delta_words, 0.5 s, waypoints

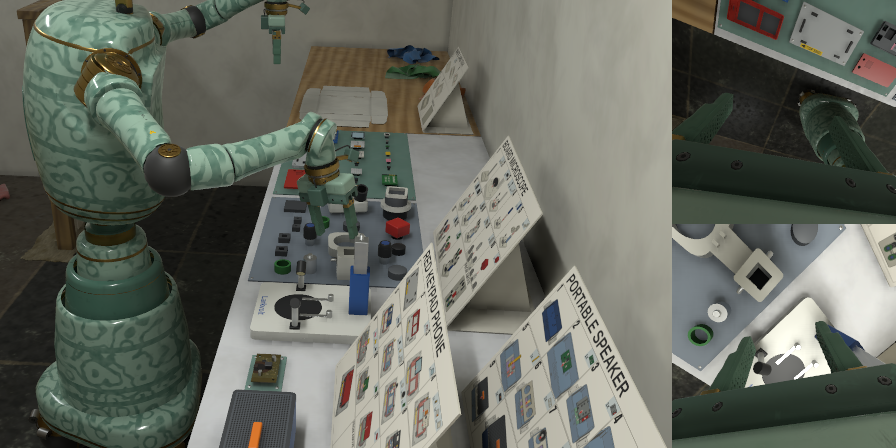R 21 686 1356, 23 97 0, 84 -20 -51, 69. L -160 532 2192, 0 100 0, 10 0 -100, 110. Base. Camera 826, 1 44 90, 100 -3 0

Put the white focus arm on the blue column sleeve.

R right 32 down 54 away 72 tipnear 3 ccw 32 tipleft 13 L right 0 tipaway 0 B500500500
